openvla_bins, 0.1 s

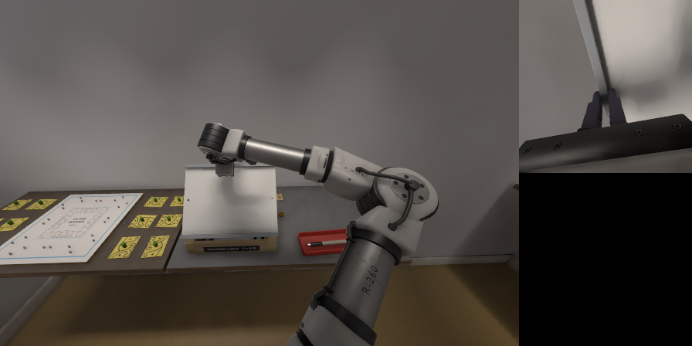R -104 -28 611, -2 20 98, 2 98 -20, 12. Base. Camera 589, 0 -84 -54

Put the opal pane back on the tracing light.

128 128 128 128 128 128 0 128 128 128
